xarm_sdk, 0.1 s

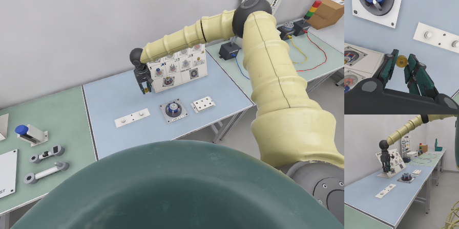R 748 17 127, 1 0 -100, -21 98 0, 26. Base. Head -12 60. Camera 116 -14 853, 50 -10 -86, -21 -98 0
arm.set_servo_cartesian([748.4, 17.3, 127.5, -179.9, 0.5, -167.7])
arm.set_gripper_position(201)
base.move(0.0, 0.0, 0.0)
head.move(-11.9, 59.5)

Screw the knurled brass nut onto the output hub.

arm.set_servo_cartesian([713.2, -20.5, 139.2, -179.7, -0.1, -160.7])
arm.set_gripper_position(136)
